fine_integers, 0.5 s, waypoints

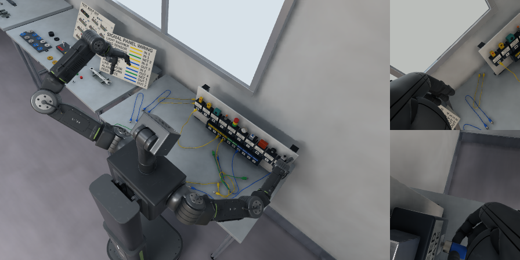R 693 -360 146, 56 55 -61, -8 -70 -71, 2, tips 12 29 90, 15 49 92, 5 38 52, -9 36 47, -18 36 43. L 288 443 588, 0 0 -100, -100 0 0, 81, tips 13 10 103, 18 -89 104, 3 -90 105, -11 -90 102, -24 -88 86. Base. Camera -249 -359 1390, 52 32 -79, 66 -74 13
69282,-35971,14599,-22892,3863,-6678,222,1190,2859,9005,1512,4896,9213,547,3786,5249,-885,3593,4679,-1840,3551,4321,28806,44315,58783,22209,-22203,-8,8060,1262,1036,10329,1773,-8905,10425,334,-8955,10525,-1054,-9012,10210,-2366,-8788,8574,0,0,0

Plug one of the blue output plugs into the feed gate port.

70280,-35830,14727,-22885,3825,-6713,0,1549,4318,8242,1900,3282,8122,545,3788,5241,-890,3599,4650,-1810,3553,4326,28935,44362,58737,22198,-22194,-12,8060,1262,1036,10329,1773,-8905,10425,334,-8955,10525,-1054,-9012,10210,-2366,-8788,8574,2,-10,5
